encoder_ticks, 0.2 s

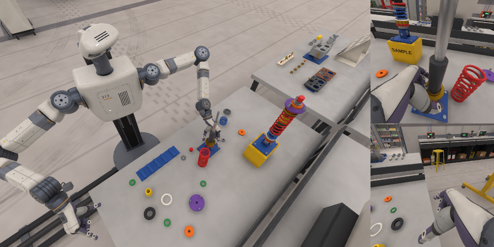R joints 55 69 -54 111 61 -49 76, 594 -272 196, 20 57 -80, 94 -34 0, 72, tips 15 -12 123, 15 106 124, 6 43 74, -10 40 66, -21 39 60. L joints 60 96 -90 123 16 -28 129, 476 395 95, 40 -50 -77, -78 -63 0, 46, tips 15 -5 124, 15 -88 126, 6 -43 74, -10 -40 66, -21 -39 59. Torso joints 597. Base. Camera 852 -33 987, -51 32 -80, 51 86 3
2673,2835,1433,3313,2741,1486,2916,72,15,-12,123,15,106,124,6,43,74,-10,40,66,-21,39,60,2726,3138,1023,3453,2232,1735,3517,46,15,-5,124,15,-88,126,6,-43,74,-10,-40,66,-21,-39,59,597,0,0,2048

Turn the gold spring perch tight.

2673,2835,1433,3313,2741,1486,2916,72,15,-12,123,16,106,124,6,44,74,-10,40,66,-21,39,60,2737,3101,1007,3515,2165,1511,3684,39,15,-10,124,15,-84,126,6,-43,73,-10,-40,66,-21,-39,59,597,0,0,2048
